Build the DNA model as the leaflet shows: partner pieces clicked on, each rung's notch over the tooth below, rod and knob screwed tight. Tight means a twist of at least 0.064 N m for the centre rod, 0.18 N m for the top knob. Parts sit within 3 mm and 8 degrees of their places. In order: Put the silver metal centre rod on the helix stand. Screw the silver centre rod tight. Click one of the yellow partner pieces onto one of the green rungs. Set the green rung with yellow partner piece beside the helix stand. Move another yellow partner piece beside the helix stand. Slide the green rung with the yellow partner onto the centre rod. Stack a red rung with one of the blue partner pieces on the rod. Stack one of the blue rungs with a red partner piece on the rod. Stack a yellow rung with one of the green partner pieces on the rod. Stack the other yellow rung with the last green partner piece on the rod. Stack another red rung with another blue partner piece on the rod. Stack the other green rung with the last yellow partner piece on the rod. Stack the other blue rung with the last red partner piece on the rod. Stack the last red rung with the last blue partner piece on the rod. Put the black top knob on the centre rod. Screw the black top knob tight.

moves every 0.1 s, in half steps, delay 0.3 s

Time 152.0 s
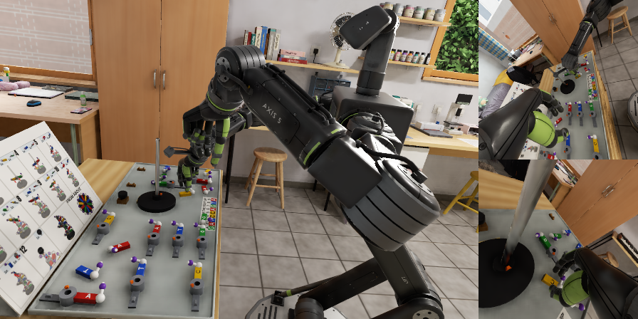C522 R469625489501600500454501589023t515529623i523567625m506567625r490540565l479539559e525561528 L493557402499600501553501415031t515476625i524430626m506430625r490460566l479461559e553540334

R503506503
Rt500499500
Rm500501500
hold
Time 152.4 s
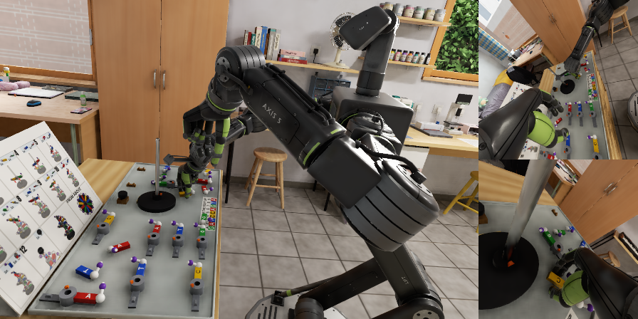C522 R469630489501600500454501589026t515526624i523568625m507568625r490540566l478539560e526566527 L493557402499600501553501415031t515476625i524430626m506430625r490460566l479461559e553540334

Rt500504500i500496500m500495500
R504502501
R504500501i500496500
Rt500505500i500496500m500495500
Ri500496500m500495500
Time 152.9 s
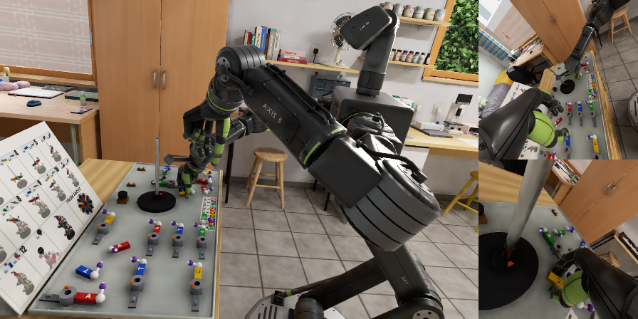C522 R469630489501600500454501589025t515526624i523566625m507566625r490540566l478539560e526566527 L493557402499600501553501415031t515476625i524430626m506430625r490460566l479461559e553540334

Rt500505500i500495500m500495500
Rt500506500i500495500m500494500
Rt500507500i500495500m500497500
Rt500502499i500495500m500500499
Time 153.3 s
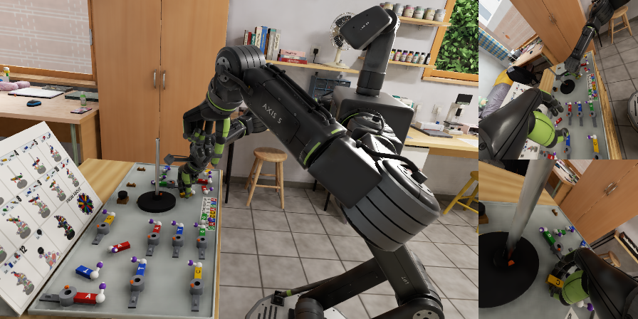C522 R469630488501600499454501589017t515528625i523562625m507560626r490540566l478539560e526566527 L493557402499600501553501415031t515476625i524430626m506430625r490460566l479461559e553540334

Rt500506499i500499500m499497499
Rt501514496i499496498m499493497r500500498l501500499
Rt502523493i498493497m499490496r500500497l501500497
Rt502527491i498491496m499489495
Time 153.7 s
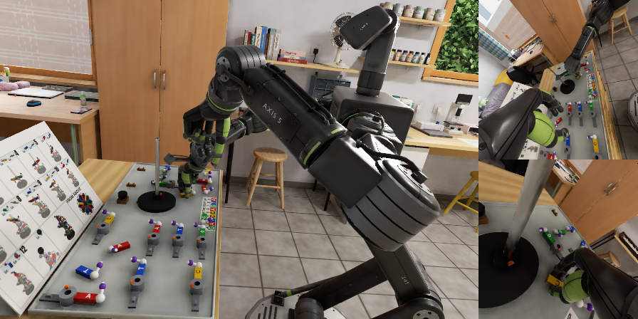C522 R469630489501600499454501589014t515528625i524556626m507558626r490540566l478539560e526566527 L493557402499600501553501415031t515476625i524430626m506430625r490460566l479461559e553540334

R501498504r500500497l501500497
R502478509500502500500r500500497l501500497
R503454519500504500500i498490496r500500497
R511440556500508500500r500500497l500500498
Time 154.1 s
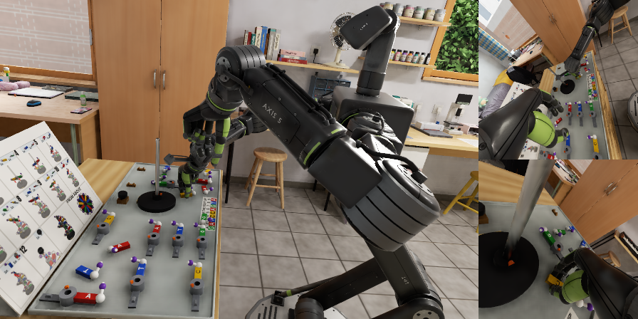C522 R469630488501600499454501589011t515530625i523556625m506556626r490540564l479539557e526566527 L493557402499600501553501415031t515476625i524430626m506430625r490460566l479461559e553540334

R517440597500512500500r500500497l500500498e512468585
R522444621500516500500e520464596
R519450622500518500500r500501498l500501498
R508460599500520500500e522474561
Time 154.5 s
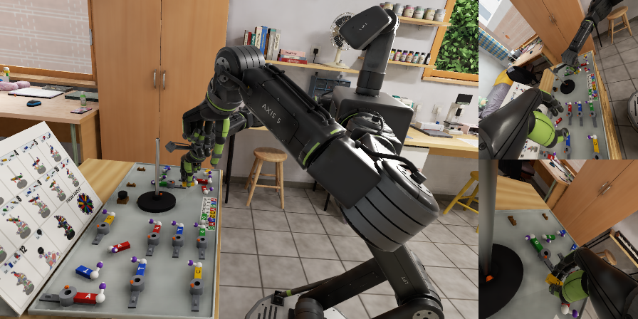C522 R470621497501600499458501591010t515531625i523557625m505556626r491540560l479539554e527562533 L493557402499600501553501415031t515476625i524430626m506430625r490460566l479461559e553540334

R492474564500520498500e503468519
R471500491500520498500t501524491r499501499l500501499e478484455
R457524425500520500500e460512395
R459540401502518500500e462526369
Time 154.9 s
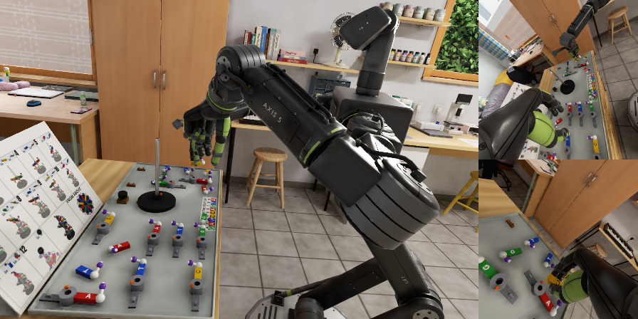C522 R473611521501600499471501596010t515531625i523557625m505556626r491541558l479540552e532556552 L493557402499600500553501415031t515476625i524430626m506430625r490460566l479461559e553540334

R466542413502516500500m500488494r500501499l500501499
R483538451500514502500
R499532485500510502500
R507522506
